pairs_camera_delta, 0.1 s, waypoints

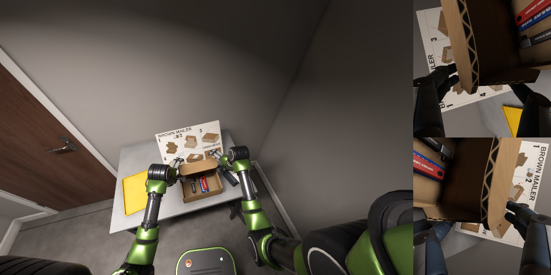R 46 132 879, -58 -1 81, -44 -83 -33, 82, tips 0 -50 146, 12 48 147, -12 49 147. L -155 174 843, 23 -18 96, -17 96 22, 81, tips 0 50 146, 12 -49 147, -12 -49 147. Base. Camera 941, 0 -66 -75

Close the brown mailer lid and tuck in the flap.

R: position x=+0 y=+25 z=-9 rotation rx=+12.6 ry=-3.2 rz=+2.7 grip=+1 thumb thumb_x=+0 thumb_y=+0 thumb_z=+0 index index_x=+0 index_y=+0 index_z=+0 middle middle_x=+0 middle_y=+0 middle_z=+0 | L: position x=+10 y=+25 z=-9 rotation rx=+13.1 ry=-2.3 rz=+2.1 grip=+1 thumb thumb_x=+0 thumb_y=+0 thumb_z=-1 index index_x=+0 index_y=+0 index_z=+0 middle middle_x=+0 middle_y=+0 middle_z=+0 | base forward=+0 left=+0 turn_left=+0.0
